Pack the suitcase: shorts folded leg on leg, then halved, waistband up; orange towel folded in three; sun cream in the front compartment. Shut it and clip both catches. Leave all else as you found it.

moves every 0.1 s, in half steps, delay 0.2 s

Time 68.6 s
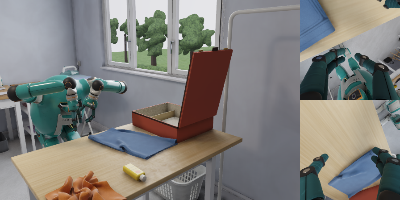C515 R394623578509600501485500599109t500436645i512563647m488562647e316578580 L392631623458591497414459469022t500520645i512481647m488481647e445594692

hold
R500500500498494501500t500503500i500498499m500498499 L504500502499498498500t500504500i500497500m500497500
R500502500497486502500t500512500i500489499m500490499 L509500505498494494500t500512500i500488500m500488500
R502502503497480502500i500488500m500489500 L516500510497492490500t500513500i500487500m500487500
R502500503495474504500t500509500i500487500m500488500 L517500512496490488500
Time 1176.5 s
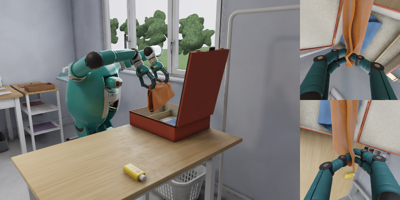C515 R501581623544586476576450460000t500497643i512514646m488514646e426535580 L523581669544586476424550540006t500509643i512485645m488487645e515533755

B504504499
hold
hold
hold
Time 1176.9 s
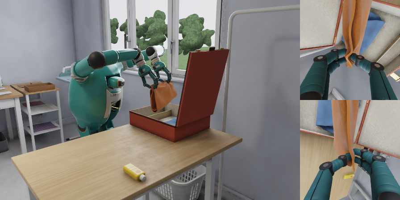C515 R502580624544586476576450459000t500497643i512514646m488514646e428535581 L525581669544586476424550541006t500509643i512485645m488487645e518533756

hold
hold
hold
hold
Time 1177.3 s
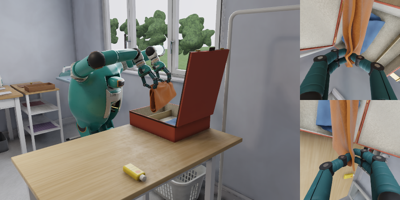C515 R502580623544586476576450459000t500497643i512514646m488514646e428535581 L525581669544586476424550541006t500509643i512485645m488487645e517533756

hold
hold
E502501
E516512
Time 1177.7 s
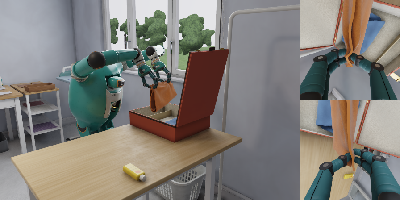C515 R502580623544586476576450459000t500497643i512514646m488514646e428535581 L525581669544586476424550541006t500509643i512485645m488487645e517533756

E539531
E557546
E557546
E538531
